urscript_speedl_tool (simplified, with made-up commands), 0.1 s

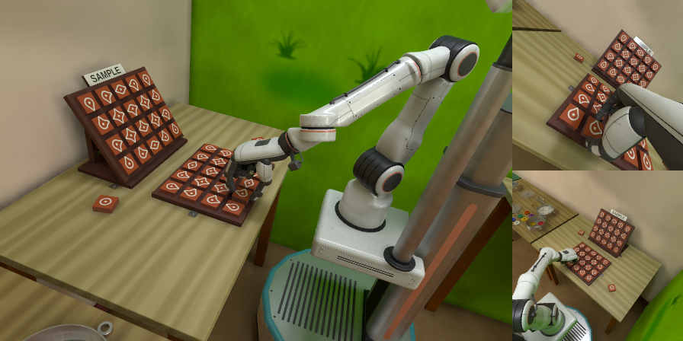R 42 562 743, -8 100 5, -94 -9 32, 26, tips 22 34 176, 22 98 178, 9 64 90, -14 60 80, -31 59 73. Base. Camera 602, 8 55 83, 99 -14 0

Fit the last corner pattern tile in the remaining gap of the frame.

speedl(in_tool([-0.001, -0.001, 0.005, -0.01, 0.04, 0.00]), a=5)
rq_move(234)
set_thumb([-0.001, -0.022, 0.010])
set_index([-0.007, 0.033, 0.002])
set_middle([0.000, 0.000, 0.000])
set_ring([0.000, 0.000, 0.000])
set_little([0.000, 0.000, 0.000])
set_base([0.000, 0.000, 0.00])
